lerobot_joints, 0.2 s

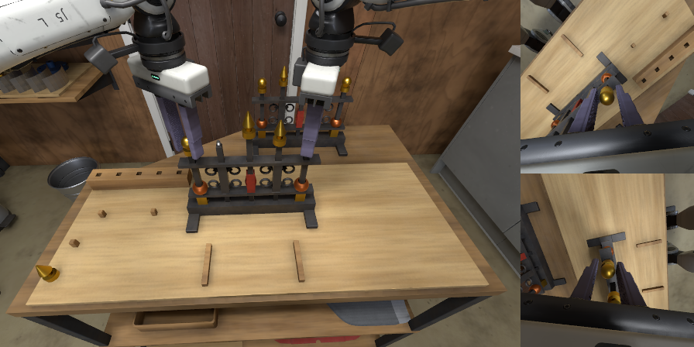R joints 124 18 -127 78 -52 76 156, 527 -124 223, 0 0 -100, -93 36 0, 36. L joints 99 23 -86 77 -83 99 -162, 528 119 222, 0 0 -100, 58 81 0, 35. Torso joints 360. Base. Head -3 46. Camera 151 -4 530, 69 -4 -72, -5 -100 0
{"right_j1.pos": 123.8, "right_j2.pos": 17.8, "right_j3.pos": -126.5, "right_j4.pos": 77.9, "right_j5.pos": -52.3, "right_j6.pos": 75.9, "right_j7.pos": 156.0, "right_grip.pos": 28, "left_j1.pos": 99.1, "left_j2.pos": 23.4, "left_j3.pos": -86.5, "left_j4.pos": 76.6, "left_j5.pos": -83.4, "left_j6.pos": 99.0, "left_j7.pos": -161.7, "left_grip.pos": 28, "t1.pos": 360.2, "forward.pos": 0.0, "left.pos": 0.0, "turn_left.pos": 0.0, "pan.pos": -3.0, "tilt.pos": 45.9}

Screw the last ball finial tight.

{"right_j1.pos": 123.8, "right_j2.pos": 17.8, "right_j3.pos": -126.5, "right_j4.pos": 78.1, "right_j5.pos": -52.4, "right_j6.pos": 75.9, "right_j7.pos": 155.8, "right_grip.pos": 32, "left_j1.pos": 99.3, "left_j2.pos": 23.3, "left_j3.pos": -86.5, "left_j4.pos": 76.6, "left_j5.pos": -83.4, "left_j6.pos": 99.1, "left_j7.pos": -161.4, "left_grip.pos": 31, "t1.pos": 360.3, "forward.pos": -0.2, "left.pos": 0.0, "turn_left.pos": 0.0, "pan.pos": -2.9, "tilt.pos": 45.9}
